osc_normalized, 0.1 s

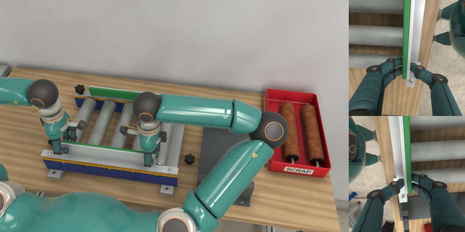R 318 -116 126, 5 1 -100, 100 0 5, 7, tips 0 -12 145, 12 13 146, -12 13 146. L 318 148 125, 4 0 -100, -100 0 -4, 7, tips 0 12 145, 12 -12 146, -12 -12 146. Base. Camera -211 -262 920, 66 10 -74, 15 -99 1

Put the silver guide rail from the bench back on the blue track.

[-0.001, 0.000, -0.002, 0.000, 0.000, 0.000, 1.00, 0.000, 0.000, 0.000, 0.000, 0.000, 0.000, 0.000, 0.000, 0.000, -0.003, 0.000, -0.011, 0.000, 0.000, 0.000, 1.00, 0.000, 0.000, 0.000, 0.000, 0.000, 0.000, 0.000, 0.000, 0.000, 0.000, 0.000, 0.000]
